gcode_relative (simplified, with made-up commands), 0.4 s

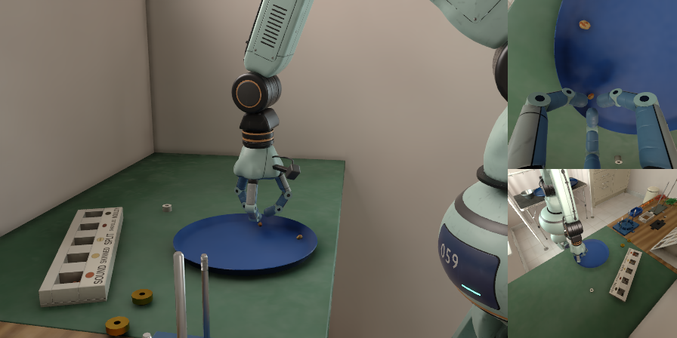R 333 -268 25, -3 -6 -100, 100 3 -3, 16, tips 0 -16 132, 13 8 132, -14 8 132. Base. Camera 523 631 363, -19 -95 -25, -98 20 0

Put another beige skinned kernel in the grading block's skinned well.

G91 G1 X-0.3 Y-1.5 Z-21.2 A0.0 B0.0 C0.0 S6.1
M100 (thumb) 0.0 4.9 -0.1
M100 (index) -4.2 -2.2 -0.2
M100 (middle) 4.8 -2.1 -0.2
